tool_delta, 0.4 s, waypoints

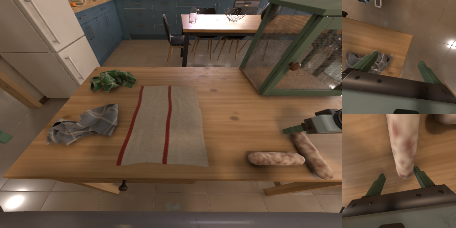R 482 370 227, -1 94 34, -100 0 -2, 78. L -470 250 135, 0 100 0, -100 0 0, 110. Base. Head 0 50. Camera 1191, 0 77 64, 100 0 0

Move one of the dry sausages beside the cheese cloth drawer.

R516513495503500509489 L500500500 B500500500
